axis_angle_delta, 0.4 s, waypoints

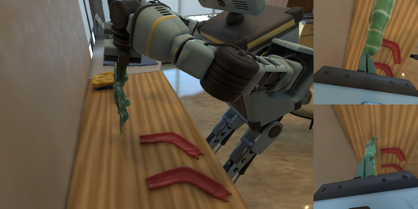R 570 -166 1168, 21 21 -96, -98 2 -21, 2. L 574 116 1169, 21 -21 -96, -98 -1 -21, 2. Base. Camera 583 728 1445, -18 -82 -55, -97 23 -4

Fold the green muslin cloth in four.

right position: 0.0 0.0 0.0; rotation: -0.99 -0.10 -0.07 0.1; gripper: 0.2
left position: 0.0 0.0 0.0; rotation: 0.76 -0.37 0.54 0.1; gripper: 0.3
base: -0.9 -7.0 0.0
